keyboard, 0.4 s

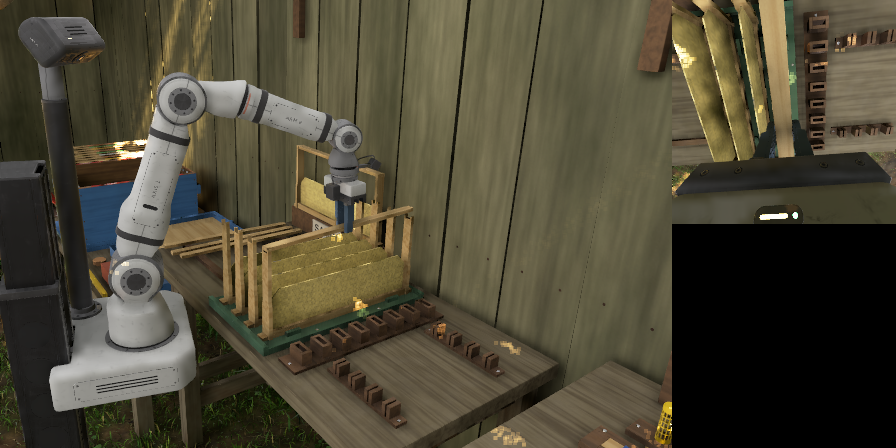R 37 487 1316, 4 100 3, 59 0 -81, 22. Base. Camera 748, 1 34 94, 100 -3 0

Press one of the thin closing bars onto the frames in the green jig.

> f9 w1 k2 j2 x21
